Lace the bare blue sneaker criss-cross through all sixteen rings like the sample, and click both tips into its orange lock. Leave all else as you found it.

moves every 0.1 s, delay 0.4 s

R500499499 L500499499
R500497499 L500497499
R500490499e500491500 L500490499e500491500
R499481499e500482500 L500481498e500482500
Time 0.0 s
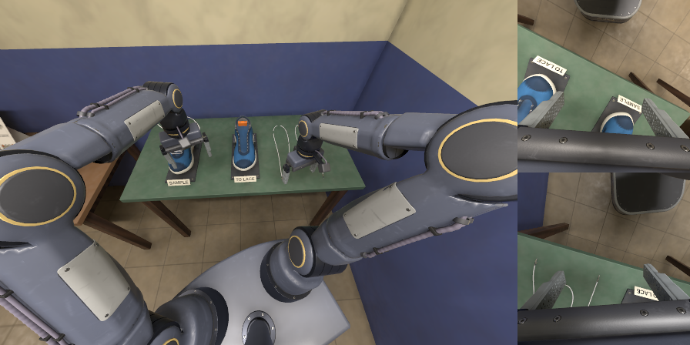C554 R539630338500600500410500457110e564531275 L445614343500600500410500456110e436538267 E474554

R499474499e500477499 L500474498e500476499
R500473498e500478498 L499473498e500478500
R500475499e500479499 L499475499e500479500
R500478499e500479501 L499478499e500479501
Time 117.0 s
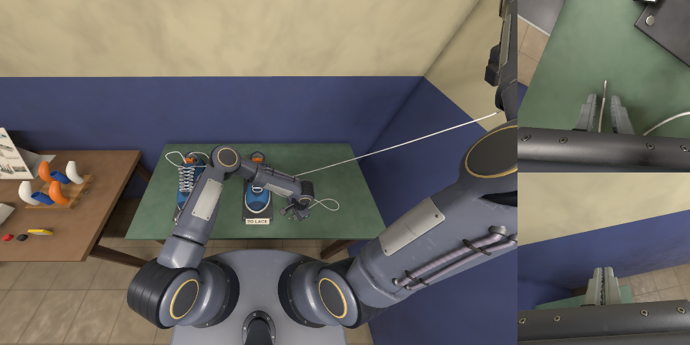C554 R645553333564577491486500401003e574532271 L544697326500600500455500589020e474603331 E500554

hold
hold
hold
hold
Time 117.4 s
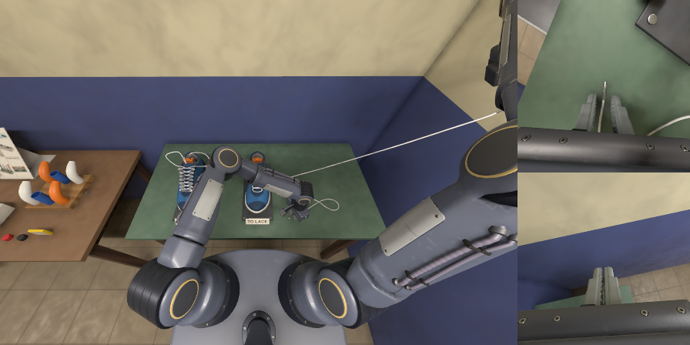C554 R645553333564577491486500401003e574532272 L544698326500600500455500589020e474603331 E500554

hold
hold
hold
hold
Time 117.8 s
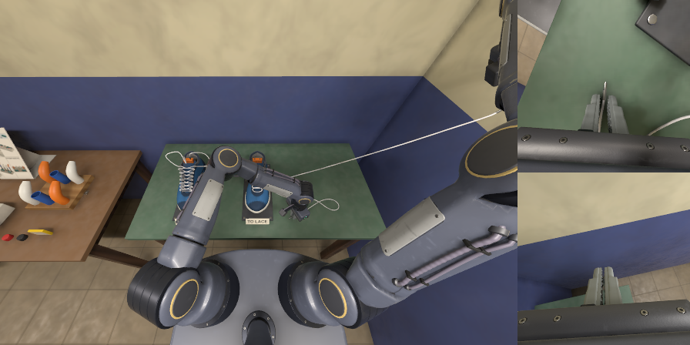C554 R645553333564577491486500401003e574532272 L544698326500600500455500589005e474603331 E500554

hold
L497478503500501500500e490492502
L493458507500502499500
L488450509501507498500
L484454508501512498500
L479459508502518497500
L475462507502524495500e459482500
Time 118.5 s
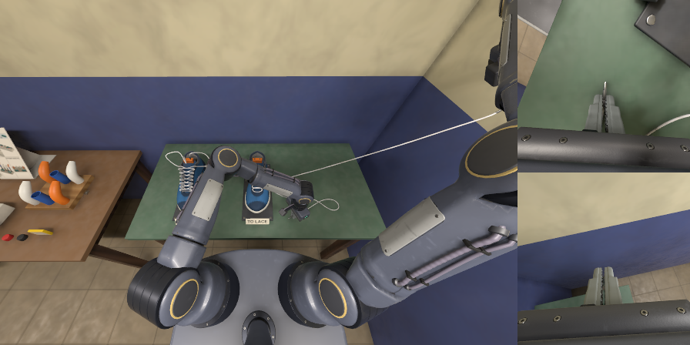C554 R645554333564577491486500401003e574532271 L543692327500600500455500589004e471600331 E500554

L470465507503528494500e452487499
L468467507503529494500e451489496
L467469509503529494500e450489493
L467474511503526494500e450495492
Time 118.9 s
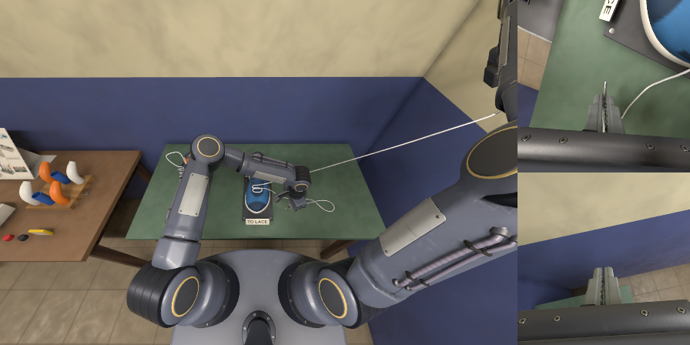C554 R645554333564577491486500401003e574532271 L536674331505600502474499597004e457589331 E500554

L467482516502518493500e452502491
L468490522500509493500e456508491
L469500527499501493500e463514492
L472508529498495493500
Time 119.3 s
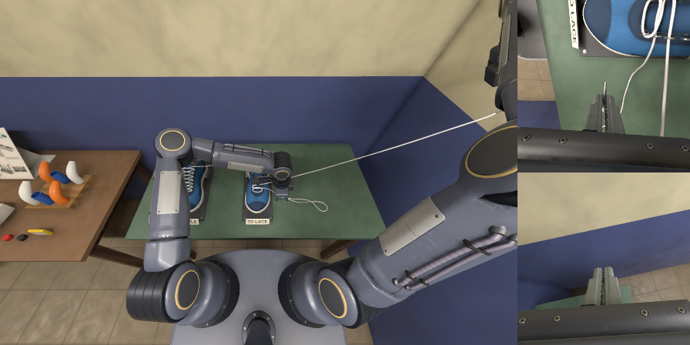C554 R645554333564577491486500401003e574532271 L523660334515599502515495599004e436584329 E500554

L477514526498493495500
L482515521498493496500
L488517512499495498500
L493516504
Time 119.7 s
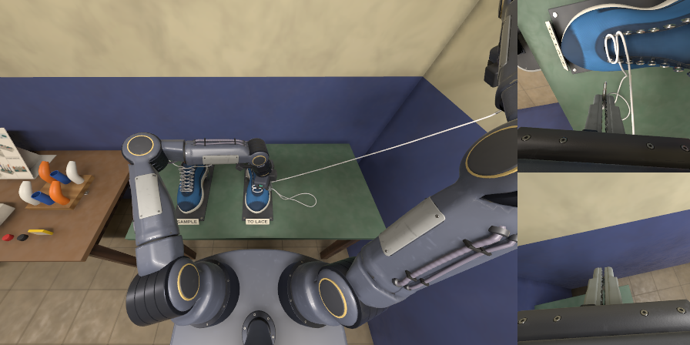C554 R645554333564577491486500401003e574532271 L509659346526597500523494597004e420589325 E500554

L498510500500499500500
L499503500
hold
hold
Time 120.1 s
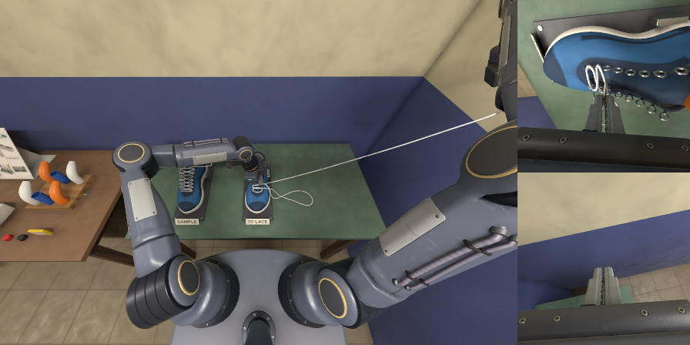C554 R645554333564577491486500401003e575532271 L504665352529596500516495599004e415594324 E500554

hold
L498500499
L496501499
L494501499
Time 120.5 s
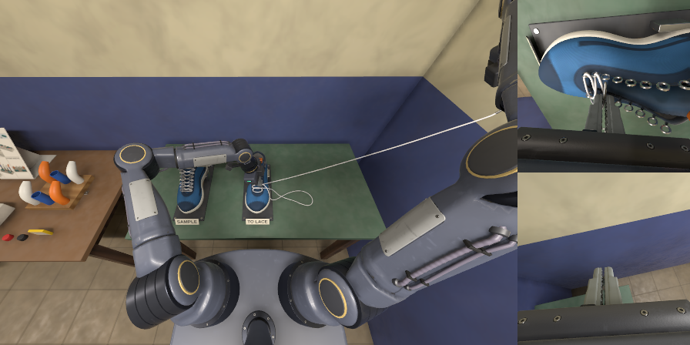C554 R645554333564577491486500401003e574532271 L504666352529596500516495599004e415594324 E500554

L493501500
L493501500499499501500
L493502501499497503500
L493502501499496504500
L493502501499496504500e502500501
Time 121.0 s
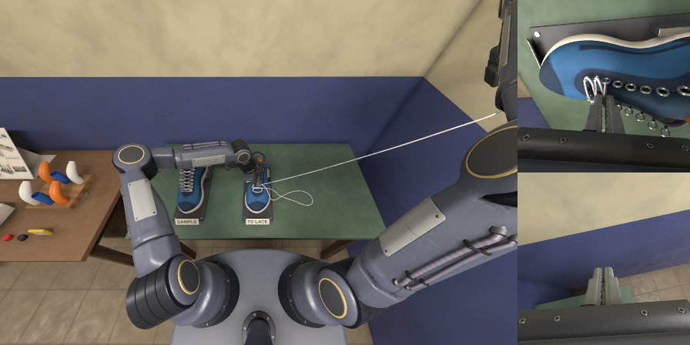C554 R645554333564577491486500401003e574532271 L502667352529596500516495599004e414594324 E500554

hold
L498500500499499501500
hold
hold
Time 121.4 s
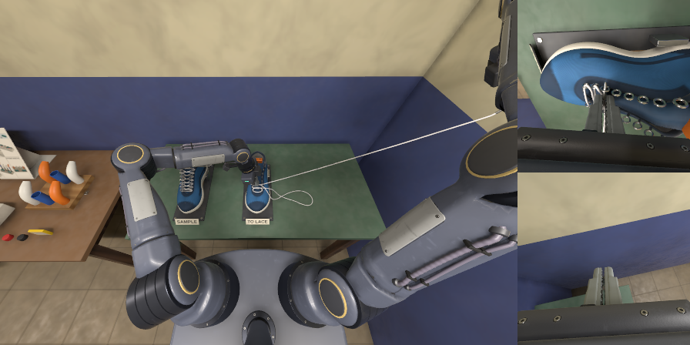C554 R645554333564577491486500401003e574532271 L499668353525597500511497599004e414593324 E500554

hold
hold
L499499499500500500510
L499499499500500500509
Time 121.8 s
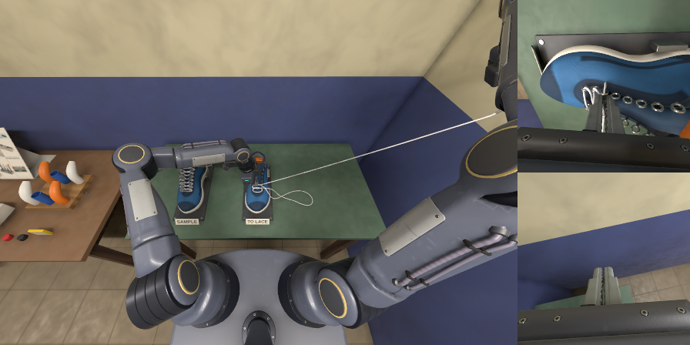C554 R645553333564577491486500401003e574532271 L499668353524597499511498599004e414594324 E500554

hold
L500500499
hold
L499497498
L499492498
L499487499
L500485499
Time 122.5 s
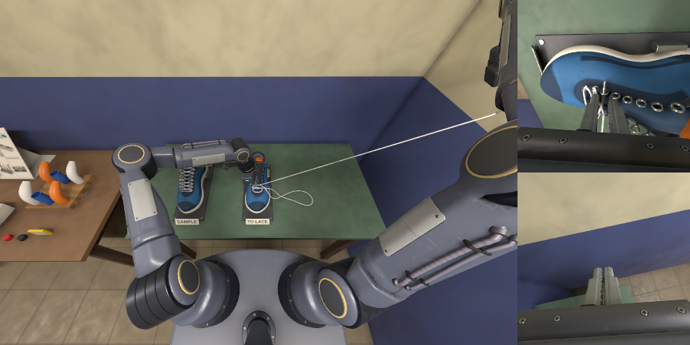C554 R645554333564577491486500401003e574532271 L499668353524597499511498599013e414594324 E500554

L496489499506498499500
L491497498514497499500e487487489
L486503497519496500500e484485486
L486504497520495500500e487485487
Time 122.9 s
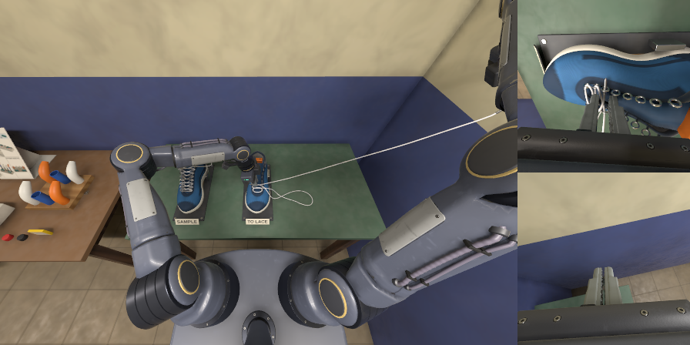C554 R645553333564577491486500401003e574532271 L499664353524597499510499599013e414591323 E500554

L486504497520495499500
L486504497520496499500
L490502497515497499500
hold
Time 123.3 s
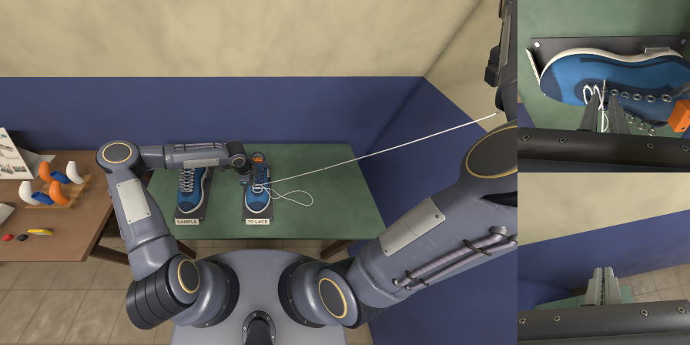C554 R645553333564577491486500401003e575532271 L495664353524595519506479598013e409585318 E500554

hold
hold
hold
hold
